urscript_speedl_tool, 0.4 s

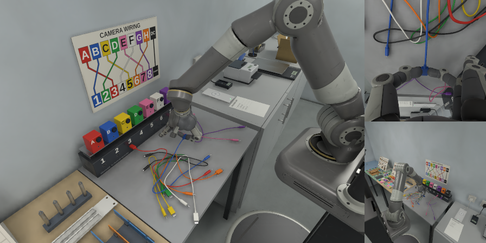R 16 632 725, 7 96 26, -89 -6 45, 10, tips 0 -19 157, 30 104 173, 0 15 159, -30 100 174. Base. Camera 1558, 0 60 80, 100 -1 0

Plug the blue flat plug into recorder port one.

speedl(in_tool([0.084, -0.042, -0.151, -0.16, 0.01, -0.50]), a=5)
rq_move(255)
set_thumb([0.000, 0.003, -0.003])
set_index([0.000, 0.000, 0.000])
set_middle([0.000, -0.003, -0.003])
set_ring([0.000, -0.012, 0.003])
set_base([0.000, 0.000, 0.000])
